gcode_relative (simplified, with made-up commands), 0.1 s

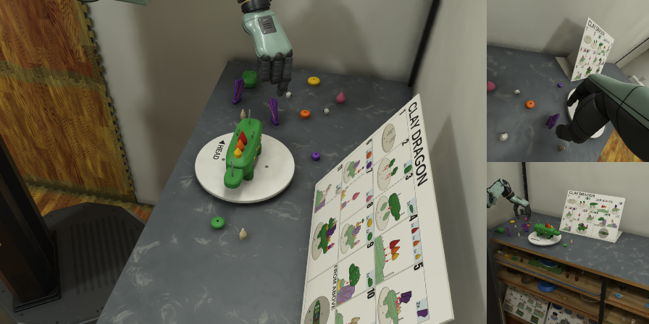R 622 -169 118, -1 0 -100, 4 -100 0, 31, tips 19 22 148, 20 91 150, 8 52 89, -13 48 80. Base. Camera 251 -992 715, 24 68 -69, 94 -34 -1

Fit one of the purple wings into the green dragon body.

G91 G1 X-0.1 Y0.2 Z-6.2 A0.0 B0.0 C0.0 S30.7
